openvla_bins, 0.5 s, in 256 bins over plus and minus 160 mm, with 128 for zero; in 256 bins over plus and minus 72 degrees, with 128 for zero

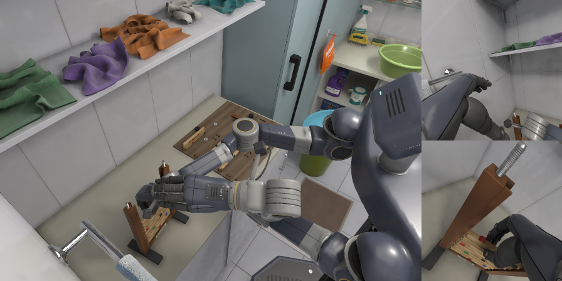R -218 250 987, 1 71 71, -89 -32 33, 10, tips 15 33 125, 23 58 125, 6 58 125, -10 43 56, -22 42 51. L -67 111 643, -55 20 81, 83 23 50, 96, tips 15 12 123, 21 -106 124, 4 -106 125, -13 -107 122, -28 -104 102. Base. Camera 1852, 0 -71 -70

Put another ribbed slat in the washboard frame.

129 128 128 128 128 128 25 128 117 131 129 134 130 129 133 130 128 128 128 128 128 128 128 128 128 128 128 128 255 128 128 128 128 128 128 128 128 128 128 128 128 128 128 128 128 128 128
